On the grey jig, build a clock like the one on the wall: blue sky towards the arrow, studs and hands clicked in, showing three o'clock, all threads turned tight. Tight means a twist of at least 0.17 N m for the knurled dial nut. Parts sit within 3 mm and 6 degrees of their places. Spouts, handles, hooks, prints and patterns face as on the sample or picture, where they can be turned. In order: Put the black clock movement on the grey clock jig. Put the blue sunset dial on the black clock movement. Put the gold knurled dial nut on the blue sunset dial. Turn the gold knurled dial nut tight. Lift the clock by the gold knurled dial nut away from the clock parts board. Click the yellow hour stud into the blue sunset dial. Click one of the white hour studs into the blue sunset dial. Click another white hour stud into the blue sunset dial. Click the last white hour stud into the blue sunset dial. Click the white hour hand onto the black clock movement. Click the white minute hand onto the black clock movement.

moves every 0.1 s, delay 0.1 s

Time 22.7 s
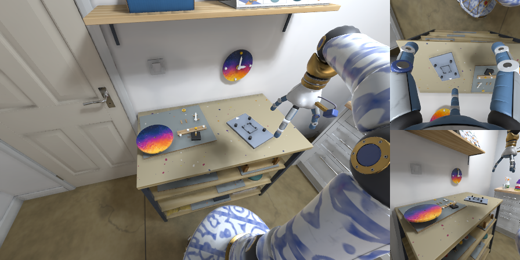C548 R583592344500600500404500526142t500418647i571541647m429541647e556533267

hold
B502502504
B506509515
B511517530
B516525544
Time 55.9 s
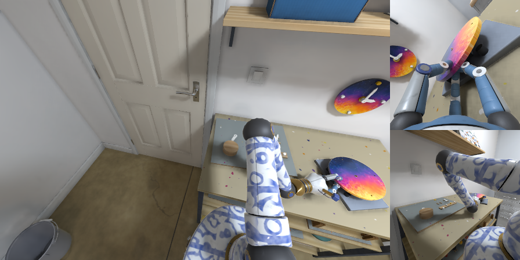C548 R658657318599501516501600491002t500487645i502506645m493505644e553592331

hold
R501499501
R501500501
R500502501
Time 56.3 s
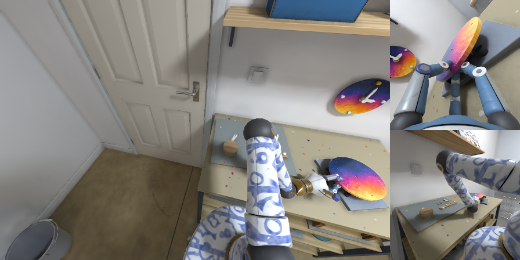C548 R658657318599501516501600491002t500487645i502506645m493505644e554592331

R499503501500500501500
R499503500
R500503500
R500502500
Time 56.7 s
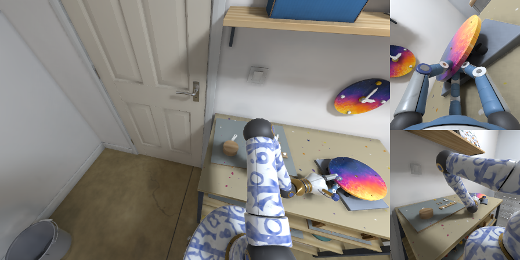C548 R658658318599501515500600491003t500487645i503506645m493505644e554592331

hold
hold
R500494500500500502500
R500486500499500504500
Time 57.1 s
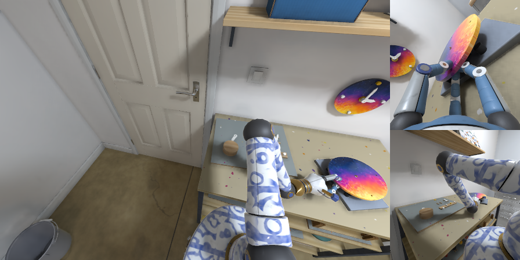C548 R658658318599502515499600491003t500487645i503506645m493505644e554591330

R499475500499500506500
R499465500500500507500
R500462499500500507500
R501466499500500505500
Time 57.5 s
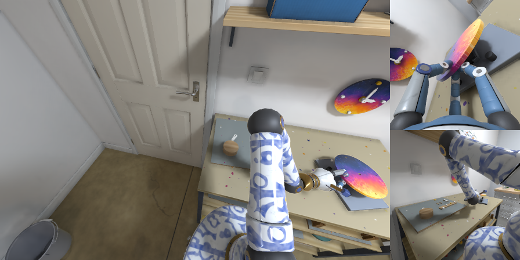C548 R658645318598513516489599490003t500487645i502506645m493505644e551571322

R501475499
R501484499
R501492499501500500500
R500497500
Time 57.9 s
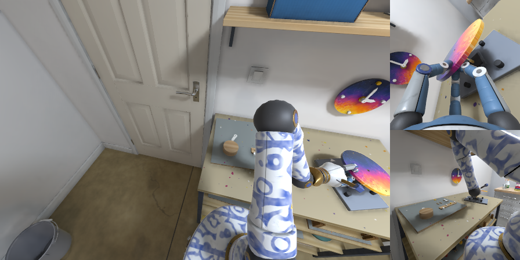C548 R658637318598515516486599491003t500487645i502506645m493505644e550562315

R500499500500500499500
hold
hold
R500506500500499497500
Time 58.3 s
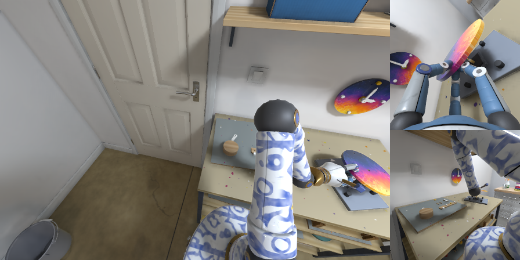C548 R658637318598515516486599491003t500487645i502506645m493505644e550562316

R500514499500498493500e504528520
R501522498500497490500e507544528
R501527497500496488500e511554530
R500528498500497491500e510548523
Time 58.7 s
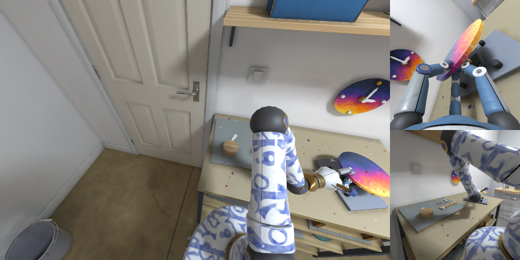C548 R658646317598502520500599490003t500487645i502506645m493505644e554579326

R500524499500498496500e507535513
R499518499500499498500
R500513499
R500508500
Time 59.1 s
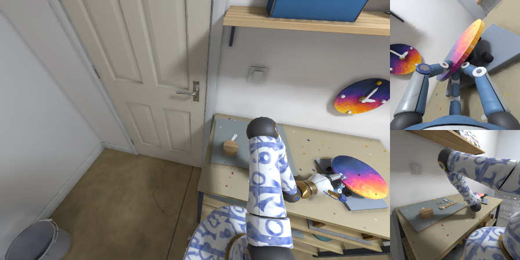C548 R658654317598498522504599490003t500487645i502506645m493505644e556591330

R500504500
R500502500
R500502500
R500502500500500500500
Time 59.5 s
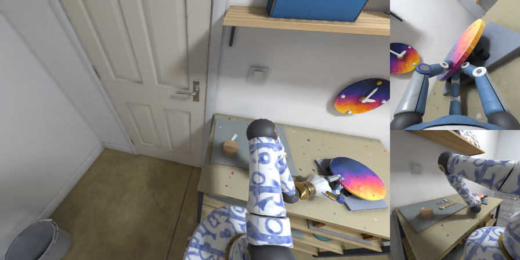C548 R658656317598499522504599490003t500487645i502506645m493505644e556592331

R500503500
R500504500500500501500
R500504500
R500503500
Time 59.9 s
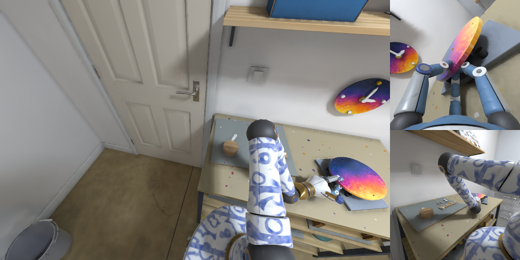C548 R658657317598500522503599490002t500487645i502506645m493505644e557593331

R500503500
R500502500500500501500
hold
hold
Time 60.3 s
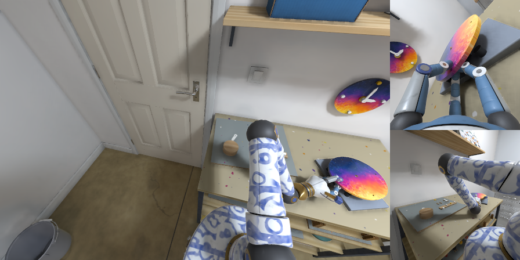C548 R658658317598500522502599490002t500487645i502506645m493505644e557593331

R501497500
R501495500500500499500
R501496500
R500498501
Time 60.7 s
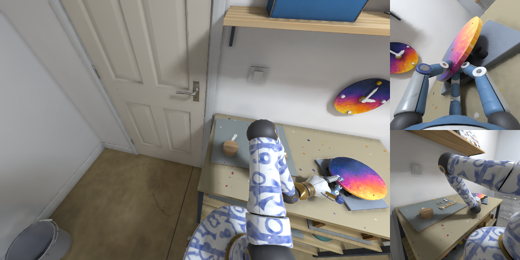C548 R659657317598499522503599490002t500487645i502506645m493505644e557593331

R499499501
hold
R498500500
R498500499
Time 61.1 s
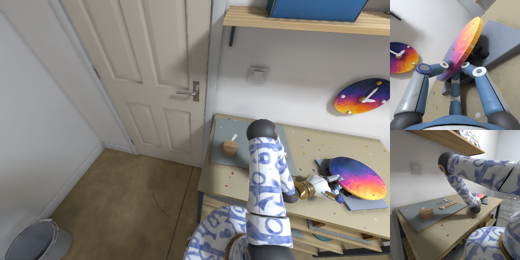C548 R658657317598499521503599490003t500487645i502506645m493505644e556592331

R499500498
R500500498
R501499499
R501499499
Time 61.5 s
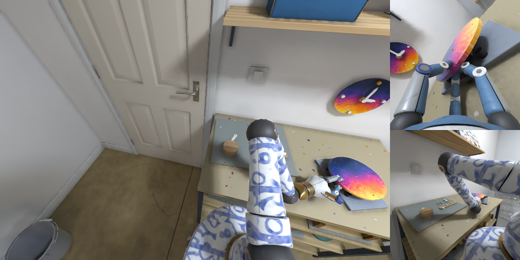C548 R658657317598499522503599490003t500487645i502506645m493505644e557592331

R502500500
hold
R501500501
hold
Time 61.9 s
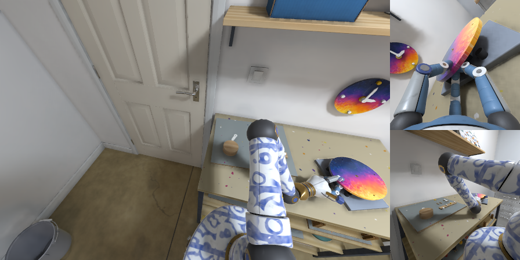C548 R659657317598499522503599490002t500487645i502506645m493505644e557593331

R500501501
R499503500499500501500
R499504500
R500503500
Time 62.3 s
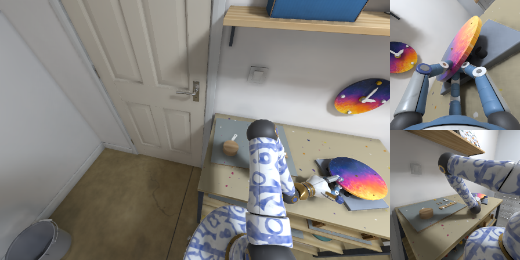C548 R658658317598500522502599489002t500487645i502506645m493505644e557593331

hold
hold
hold
R500494500500500502500
R499486500500500504500
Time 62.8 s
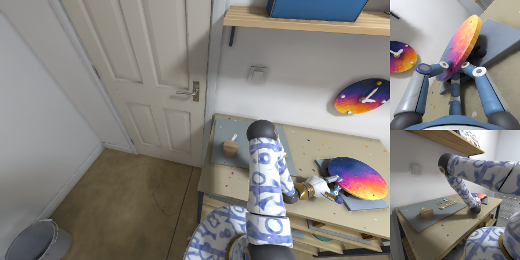C548 R658658317598500522502599489002t500487645i502506645m493505644e557592330

R499475500500500506500
R500465500501500507500
R500463499501500506500
R500467499501500504500
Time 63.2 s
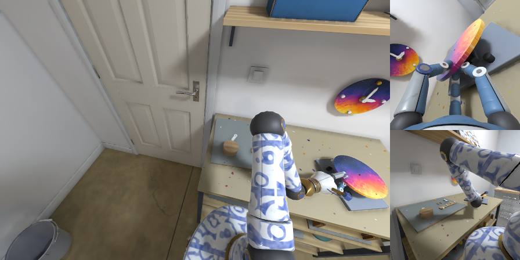C548 R658646317597509522493599490003t500487645i502506645m493505644e554572322

R500475500
R500484499
R501492500
hold
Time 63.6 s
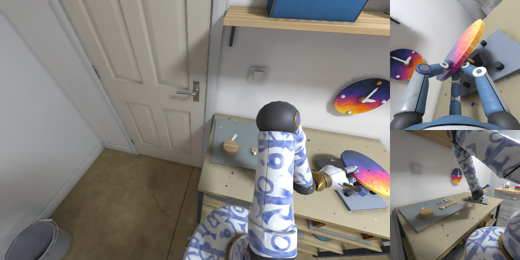C548 R658637317597512522490599490003t500487645i502506645m493505644e552563316

R500499500
hold
hold
hold
R500507500500500497500
